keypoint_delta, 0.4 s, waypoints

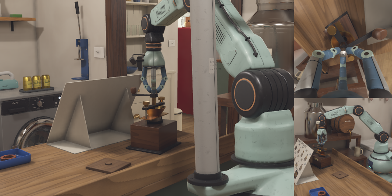R 26 228 1553, 1 100 0, 4 -1 100, 17, tips 0 -16 146, 14 9 146, -14 8 146. Base. Camera 457, 0 17 99, 100 1 0

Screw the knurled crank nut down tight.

R499499499484500527518500477t500511495i487492493m513491492 B500500500
